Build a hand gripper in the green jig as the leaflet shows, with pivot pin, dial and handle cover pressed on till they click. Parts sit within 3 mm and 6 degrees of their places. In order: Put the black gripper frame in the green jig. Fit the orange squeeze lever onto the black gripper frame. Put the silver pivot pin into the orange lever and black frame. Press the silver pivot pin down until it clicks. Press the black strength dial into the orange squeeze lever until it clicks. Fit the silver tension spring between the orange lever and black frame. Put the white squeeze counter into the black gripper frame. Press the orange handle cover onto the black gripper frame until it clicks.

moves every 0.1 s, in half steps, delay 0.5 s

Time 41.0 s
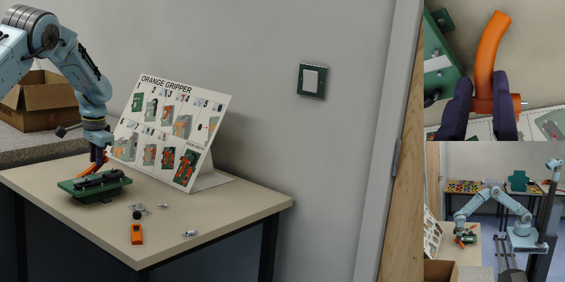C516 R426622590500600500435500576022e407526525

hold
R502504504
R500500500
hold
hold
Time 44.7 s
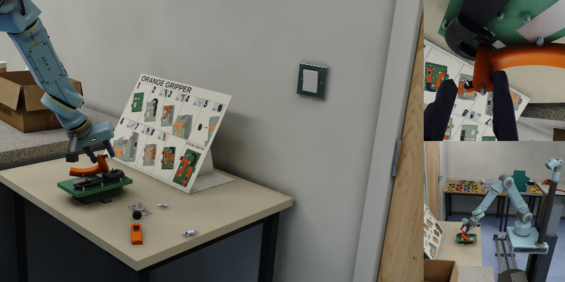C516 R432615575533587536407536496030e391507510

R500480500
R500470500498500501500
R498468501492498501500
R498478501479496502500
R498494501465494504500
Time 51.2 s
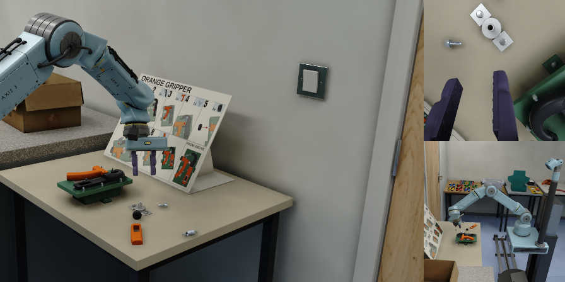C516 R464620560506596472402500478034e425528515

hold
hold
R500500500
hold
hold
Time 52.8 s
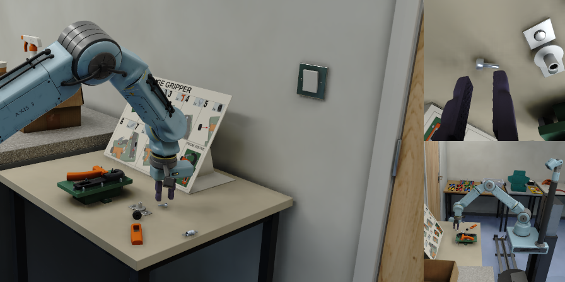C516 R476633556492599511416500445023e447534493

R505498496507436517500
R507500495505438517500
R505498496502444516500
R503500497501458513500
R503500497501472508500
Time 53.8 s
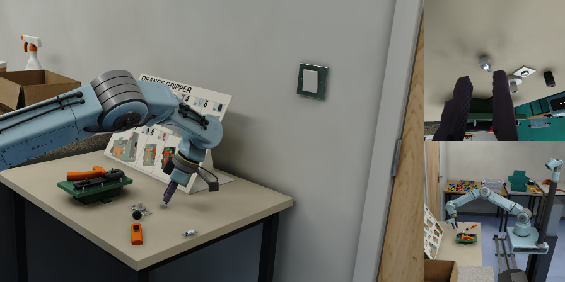C516 R479632554458591498504500400023e458555491

R498506501
R496512500500502500500
R496518502
R499518503
R499518503
R501514502500500500485
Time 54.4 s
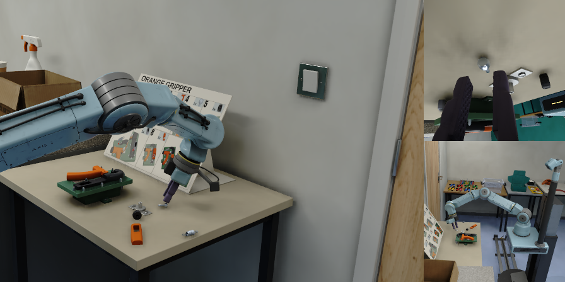C516 R479632554458591497508500400023e458556493

hold
R500502500
hold
hold
R500502500500500500495
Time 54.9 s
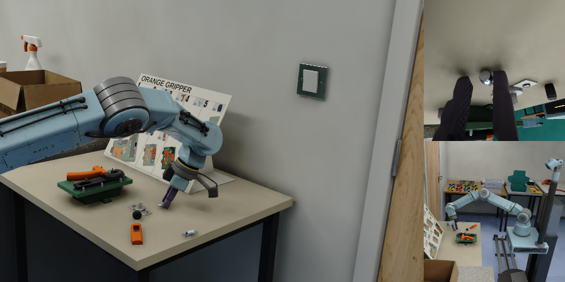C516 R479637554458591497507500400023e459558493

R500498500
R498486501499500498500
R496466502500502496500
R486436508500506485500
R473416513500512470500
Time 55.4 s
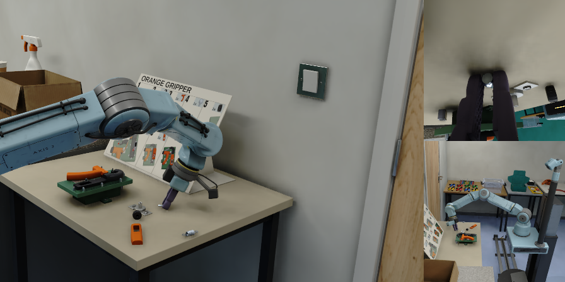C516 R479637554458591497507500400011e459559493

R458420519499516455500e443384487
R450438525499520444500e422382504
R448470526495522441500e399396539
R446486527493524440500e389414561
R451494522492522443500e393440570
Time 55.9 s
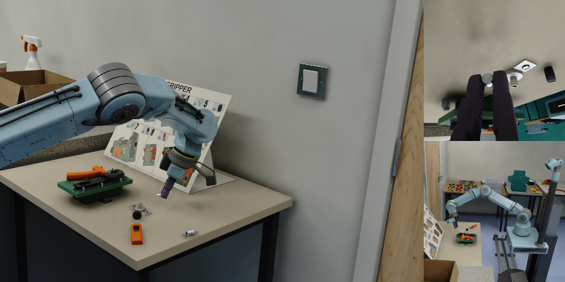C516 R476625556469595499502500400011e454545491

R452496520490522444500e395462576
R450496521488522444500
R450496521484520446500
R448496521482522445500
R446494520479522444500
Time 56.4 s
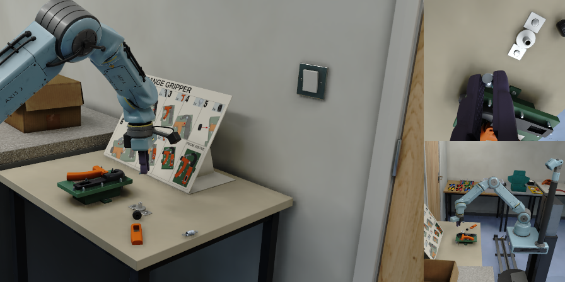C516 R463617562516599497484499401011e434523497

R446492520475522445500
R443492519473522446500
R447496518476520453500
R462504512483514468500
R481512506491508482500
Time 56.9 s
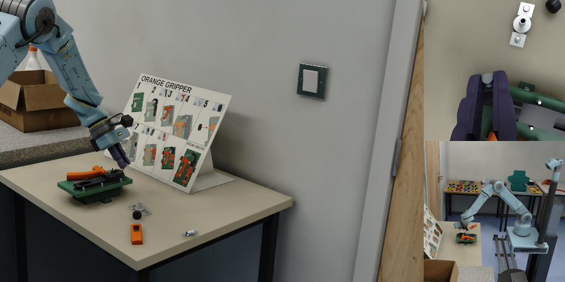C516 R450615567559578478465500406011e407519518

R493510503494504492500
hold
hold
R502502499
R502506499
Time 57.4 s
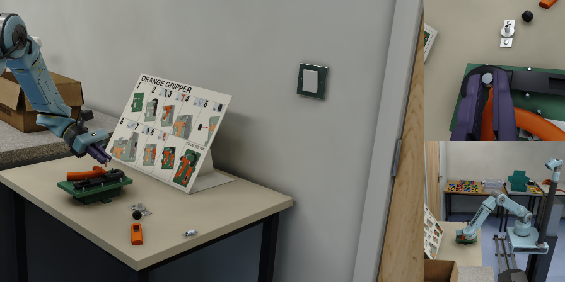C516 R438615571578543455450500413011e385533539

R502510499
R501514502
R501516502
R500514500
R500512500
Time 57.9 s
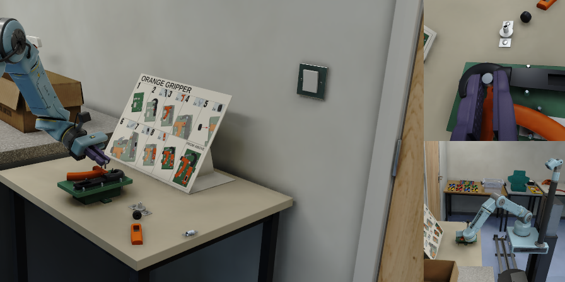C516 R437615571579541454450499413011e384535539

R500512500
R500512500
hold
hold
R500502500
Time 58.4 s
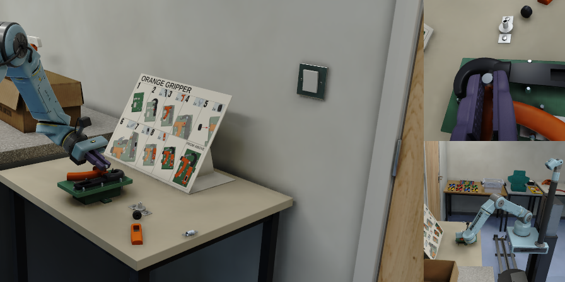C516 R437619571579541454450499414011e385537541

R500500500501500502510
R500500500501500502506
hold
hold
hold
R499496498
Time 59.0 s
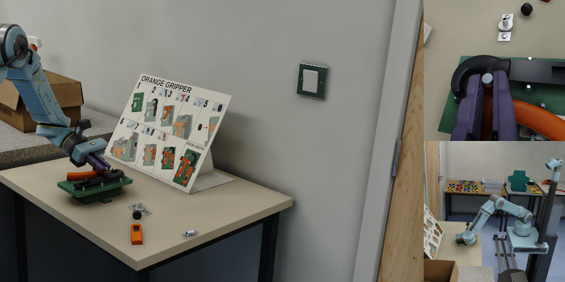C516 R437620571579541454450499414011e385538541

R498488496
R499476498503500503500
R502468499506500508500
R504474500514500524500
R503486501523500540483
R504496500530500552500e576446434
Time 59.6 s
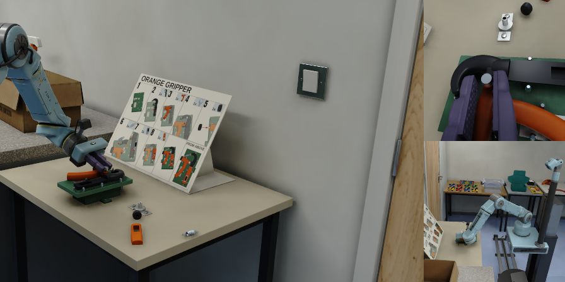C516 R437620571578542454450499414017e385537541

R503506503535500559500
R502508506538500565500
R500506504537500563500
R500506504536500561500
R500506506535502559500
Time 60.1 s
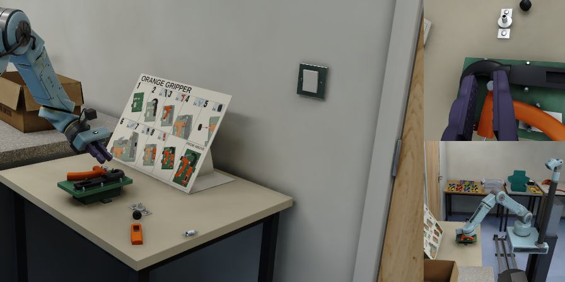C516 R438614571567563461450499414011e395525529

R502508506527502545500
R500512504519500531500
R498518501511500515500
R500522500
R498520501501500502500
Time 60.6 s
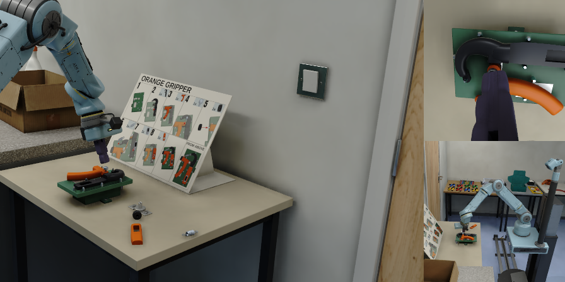C516 R438615572524596485450499413000e413519514

R500520500
R502526499
R501526502
R501522502
hold
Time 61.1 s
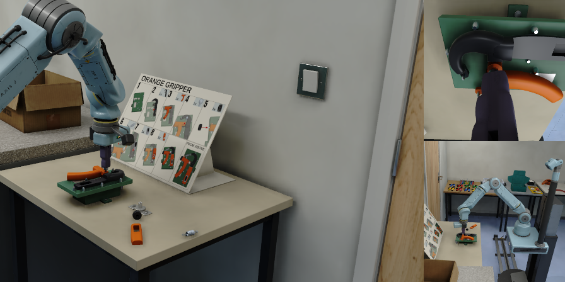C516 R438619573500600500449500414000e425521506

hold
R501512502
R502502499
R505488496500504500500
R509478485501510502532
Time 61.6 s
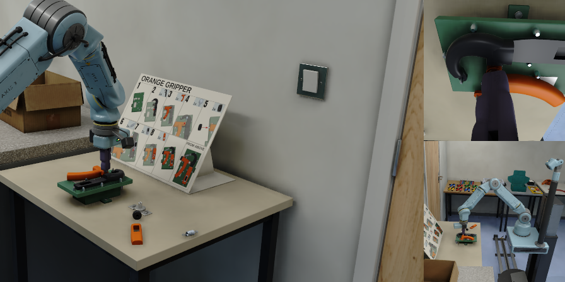C516 R438620573500600501450500414000e426522507

R521478463505522507500
R536486440508536510500
R549492419512548512500
R554498411514556514500
R559510406516558513500
R558522409515556511500
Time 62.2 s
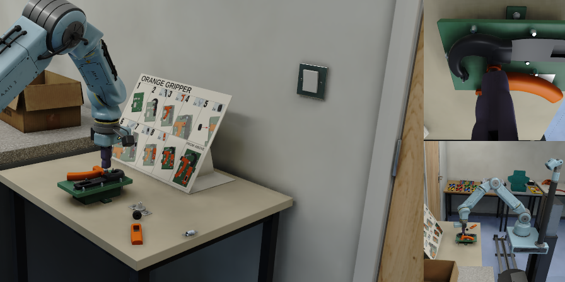C516 R439617570499600501445500416000e426519502

R550546423514548507500
R537564443510536504500
R519560468505520502500
R508542484503508501500
R503520497
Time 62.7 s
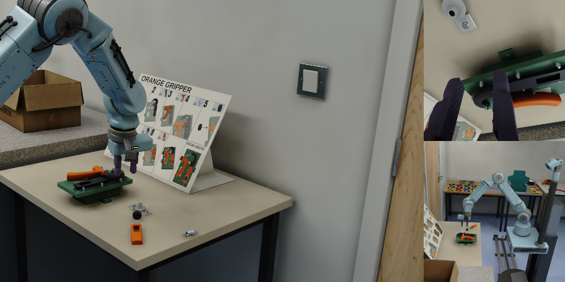C516 R451616551491599514415500447032e431514485

hold
hold
hold
hold
R499508503500504500500
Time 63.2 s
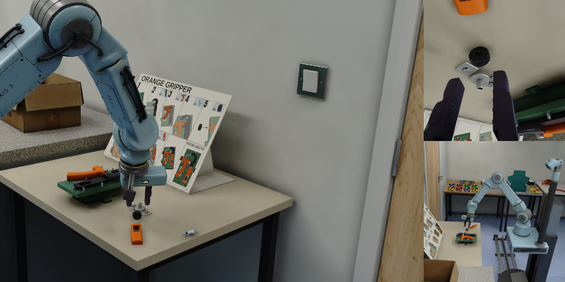C516 R460629537493597525404500473032e439518477

R498516505500506500500
R500522504
R501524502
R503522501
R503516501500500500482
R502508499
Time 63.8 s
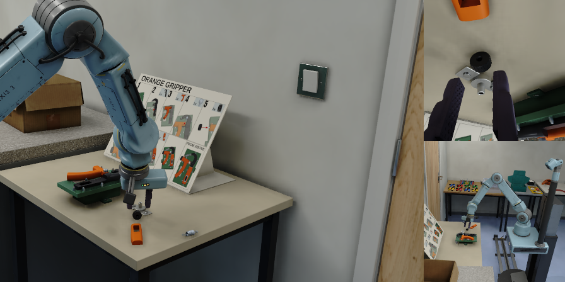C516 R460631537493597525403500474032e439519478

R500504500
hold
hold
hold
R498498501500500500490
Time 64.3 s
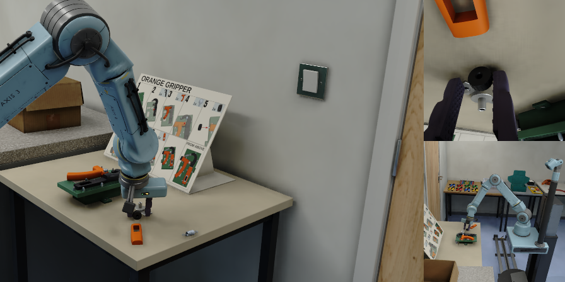C516 R460636538493597525403500476029e442522480

R499484503
R494462507
R481430523500494500500
R463406548500488500500
R446410572500482500500
R433432588500478500500e464482534
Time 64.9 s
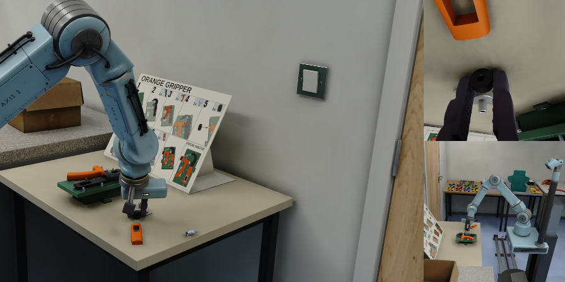C516 R460637538494597525403500476020e442522481

R428460597500474500500
R428484597498474501500
R425496600500474500500
R428502597500476500500
R433504588500478500500
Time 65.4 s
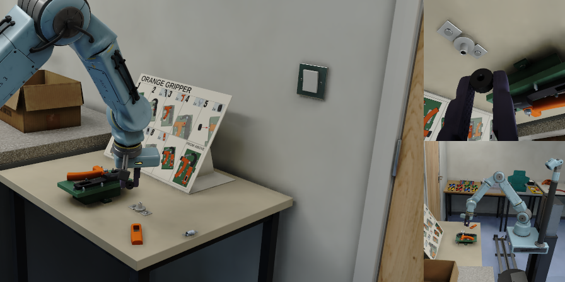C516 R451616550491597524406500466020e430512483

R442510578500480500500
R459534554500486500500
R478556531
R492558512500498500500
R499544503
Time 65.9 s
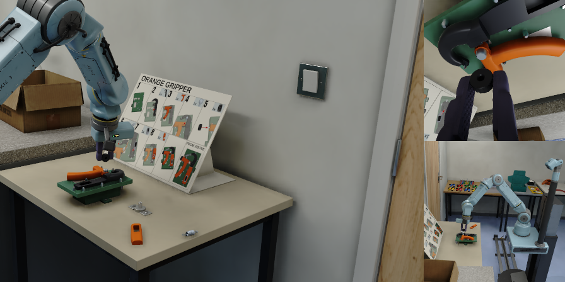C516 R433613574486597521416500446020e426516498

R502524499502500499500
hold
hold
hold
R500500496
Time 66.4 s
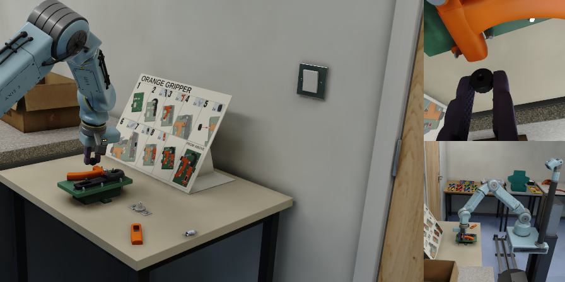C516 R423623587484597519422499437020e426525511

R503498492
R505498491
R507498491
R509500490
R509500490
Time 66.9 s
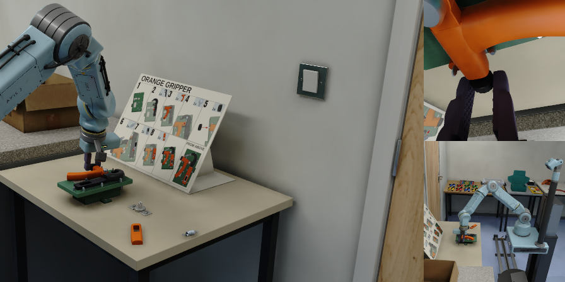C516 R423626587484597520422500437020e426527512

R507500491
R505500491
hold
hold
R501500497
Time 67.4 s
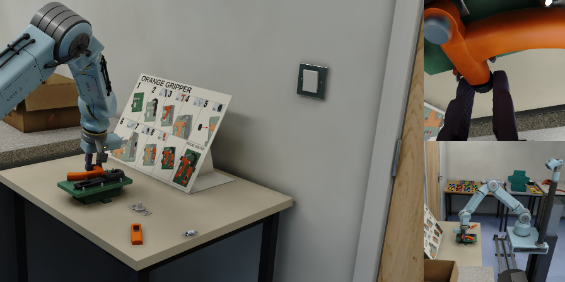C516 R424625584484597520422500437020e427526510

R497500499
hold
R498500501500500500510
R500500500500500500505
R500500500
hold
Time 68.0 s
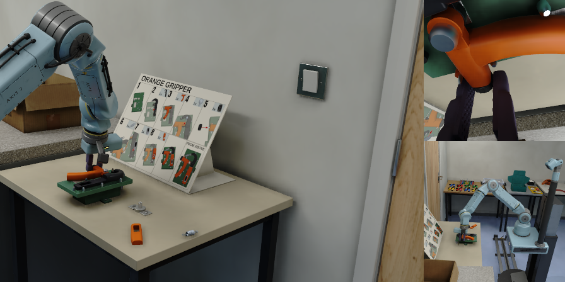C516 R425625584484597520422500437020e428526509

hold
R497494499
R497488499
R497478499
R503468497500502500500
R514470488497510499500
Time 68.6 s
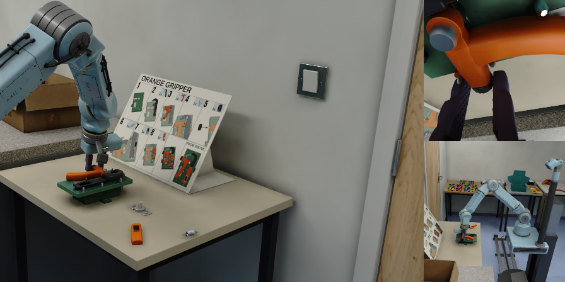C516 R425625583484597520422500437025e427525509

R531476474497520499495
R554488452495536498500
R578496431492550497500
R588500420492558497500
R593502416490562498500
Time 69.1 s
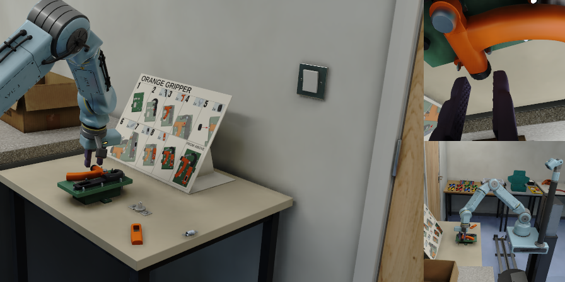C516 R424621583484597520422500438025e426523507

R589500418490560498500
R592500414489562500500
R592500414489562500500
R591500417490562502500
R591500417490562502500
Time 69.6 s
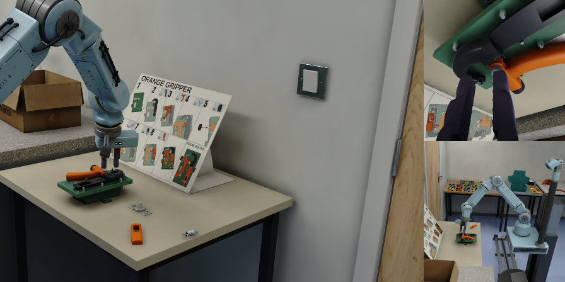C516 R441618569494598519404500470020e425516499

R587502417491560504500
R587508417492560506500
R587518417493560505500
R575544430493552505500
R560566445495540504500
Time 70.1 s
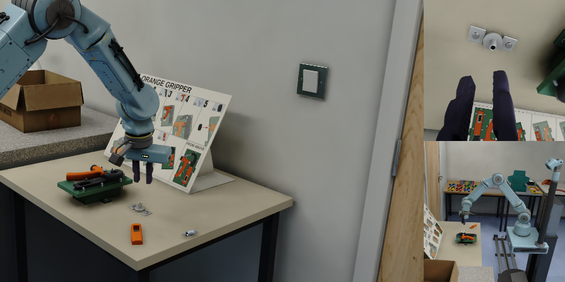C516 R465618546503599510404500528020e426513492

R536566468497524503500
R515544485498510501500
R503524497
hold
hold
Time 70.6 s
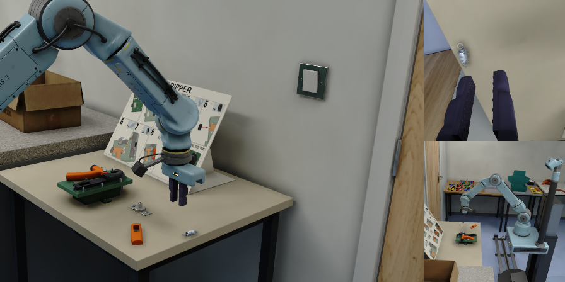C516 R488622524501600502433500574020e435519489

hold
R502506499500502500500
R502514499
R504518498500502500500
R504518498
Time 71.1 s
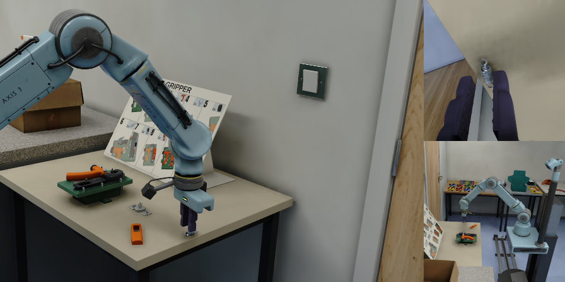C516 R493633520500600500442500582020e441526490

R501516497
R501514497500502500489
hold
hold
hold
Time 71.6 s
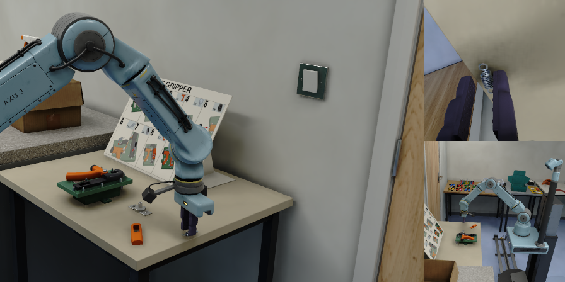C516 R494636519500600500443500582020e442527490

R500500500500498500497
hold
R500498500
R499484503
R494464507500496500500
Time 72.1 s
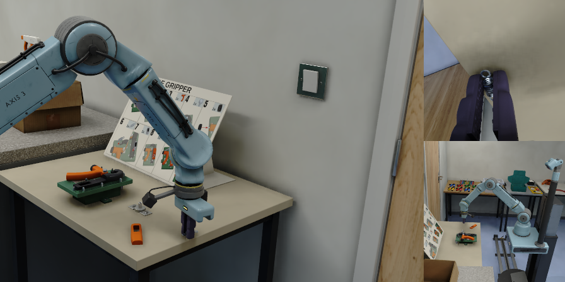C516 R494638519500600500444500583011e443529491

R482438518500482500500
R470420532500466500500e463454485
R455428549500448500500
R446454559500438500500
R441480568500432500500
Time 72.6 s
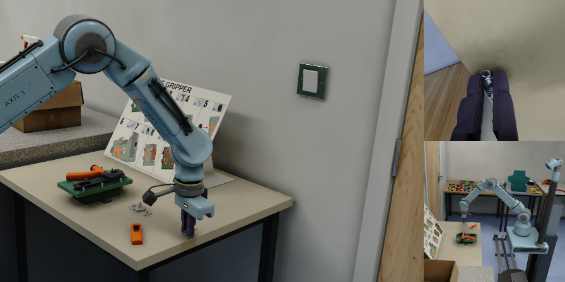C516 R493634520500600500442500582011e442527490

R438492569500430500500
R439500566500432500500
R440500568500432500500
R441500566500432500500
R441500568500430500500
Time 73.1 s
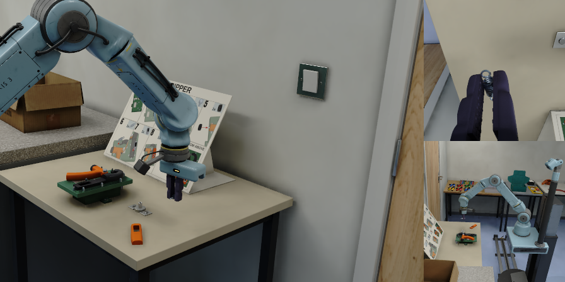C516 R481619533500600500411500545011e433518490

R441502566500432500500
R439502566500432500500
R441500566500432500500
R441498566500432500500
R440500568500432500500
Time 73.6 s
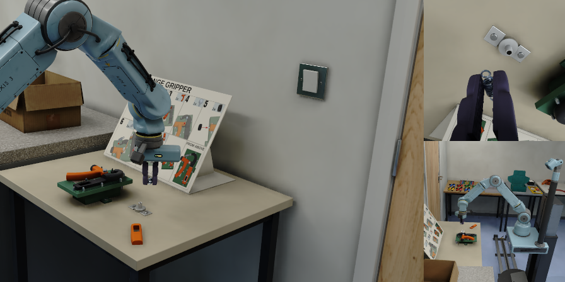C516 R467619549500600500401500489011e430518495

R441500568500432500500
R447500561500438500500
R450502553500444500500
R466508538500460500500
R482514520500480500500
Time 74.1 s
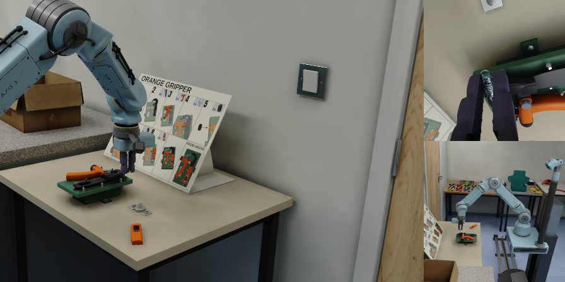C516 R450619567500600500428500430011e428521503

R492510508501492502500
hold
R502500499
hold
hold
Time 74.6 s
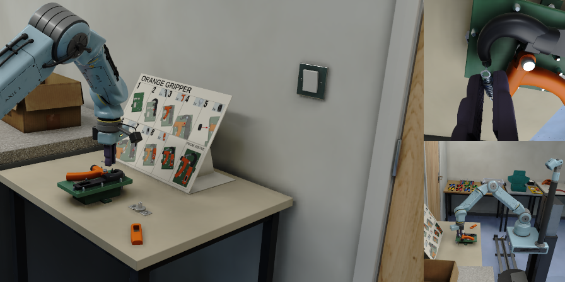C516 R438620581500600499469500405011e426526512

R501506497
R501514497
R501516497
R500514500
R500512500
R500510500
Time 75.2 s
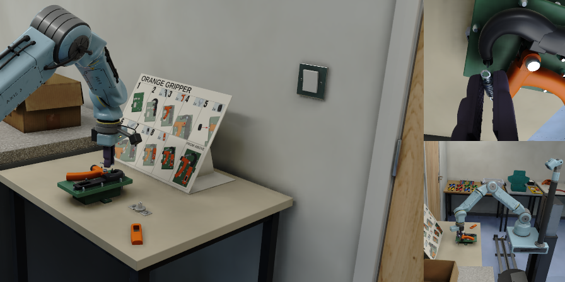C516 R438621582500600500471500404011e426528513

R500506500
hold
hold
R500500500500500500504
hold
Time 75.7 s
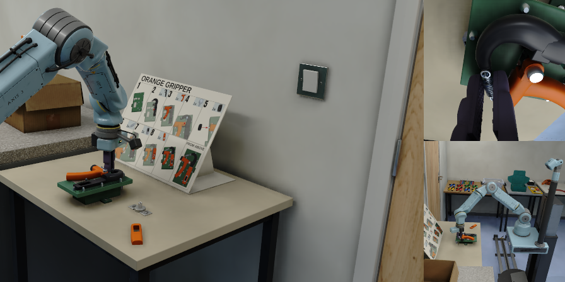C516 R438625581500600500471500404011e427529514

hold
hold
hold
R501496497
R501490497
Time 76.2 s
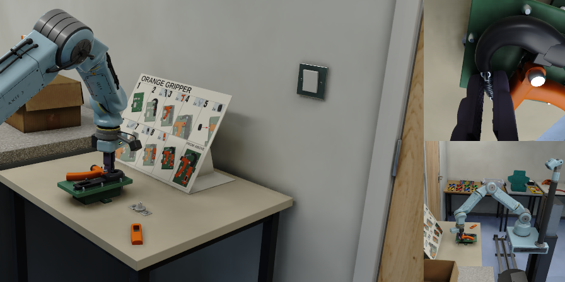C516 R438626581500600500471500404015e427529514

R499476498499504498500
R501466502498512496500
R503468507497528493500
R506478510495544489527
R508488514493558488500
R510494513490566487500
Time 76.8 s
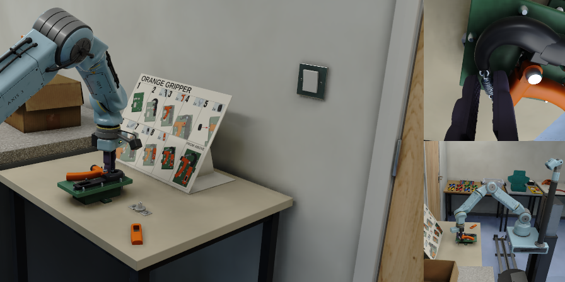C516 R438624581500600500471500404015e427529513

R511500515486568488500
R508500514485568489500
R508500514485568489500
R506498515484570492500
R505500513482568494500
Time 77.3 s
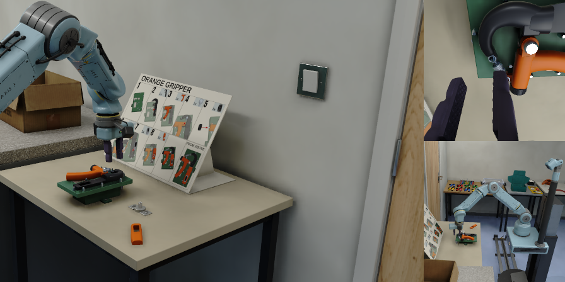C516 R440618584508599492432500426042e418526519

R505500513481568497500
R504500514481568501500
R502500514482568503500
R502504516483570505500
R502514516483566507500
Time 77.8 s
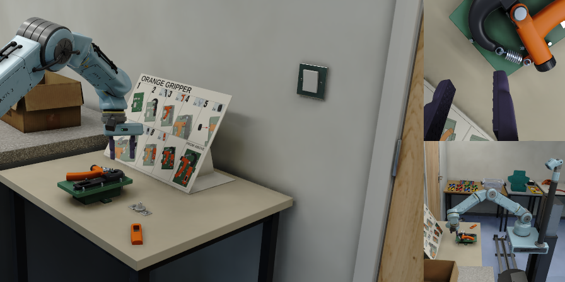C516 R442617587505596472402500483042e413537531

R502542514486558508500
R501566513489548509500
R500566506494530507500
R501546502497512503500
R500522500
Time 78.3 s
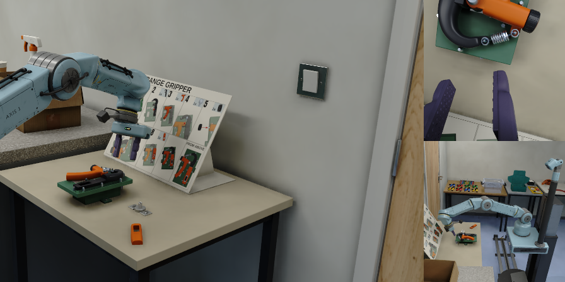C516 R442618591483591461408500540042e414552539

hold
hold
hold
R498508494
R495514487
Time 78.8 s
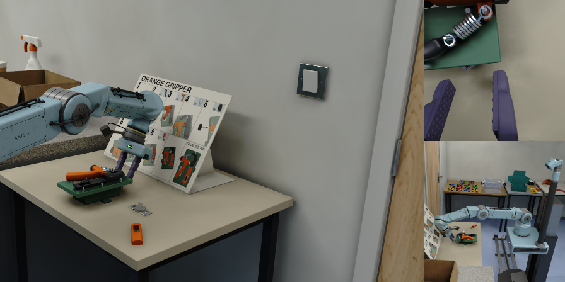C516 R442631593467587462425500566042e419573542

R491518484
R491520484
R495516487
R499510492e509490490
hold
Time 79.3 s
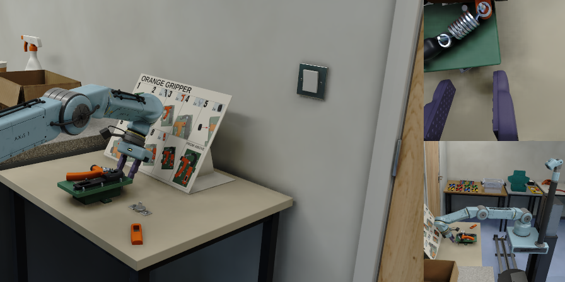C516 R442633592467586462424500565042e419574542

R500502500
hold
R500500500500502500485
hold
R500500500500500500500
